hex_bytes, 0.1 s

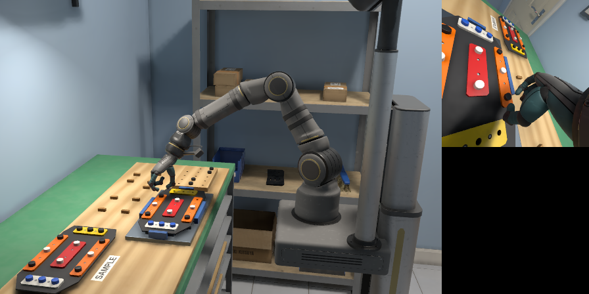R -178 549 1308, 0 100 0, -82 0 -58, 13, tips 14 22 91, 14 58 92, 5 36 63. Base. Camera 608, 0 30 96, 100 -1 0

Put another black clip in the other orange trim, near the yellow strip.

79770C7E1800800800DE98008008007F97ED801800800800800800800
